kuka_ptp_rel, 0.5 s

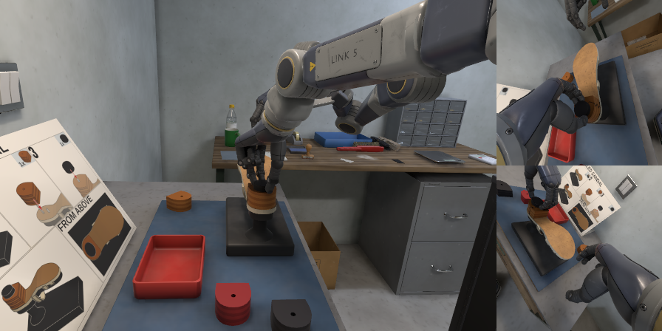R joints 80 66 -58 117 80 -91 -1, 407 -288 1079, 0 0 -100, 88 48 0, 69, tips 15 5 125, 24 89 125, 6 89 125, -10 40 67, -21 39 60. L joints 27 104 -100 98 99 -41 5, 459 -27 1034, 0 0 -100, -44 90 0, 29, tips 13 -25 124, 25 -69 125, 7 -70 125, -10 -43 56, -22 -41 51. Torso joints 612. Base. Camera 538 547 1252, -8 -95 -31, -100 7 4

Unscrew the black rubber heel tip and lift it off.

R: PTP_REL {A1 0.05, A2 -0.07, A3 -0.04, A4 -0.03, A5 -0.03, A6 0.03, A7 -0.10}
R: GRIP(69.0)
L: PTP_REL {A1 -8.32, A2 0.13, A3 1.34, A4 6.87, A5 -31.66, A6 -22.05, A7 64.81}
L: GRIP(14.7)
L: SET_thumb({thumb_x 1.4, thumb_y 0.5, thumb_z -0.2})
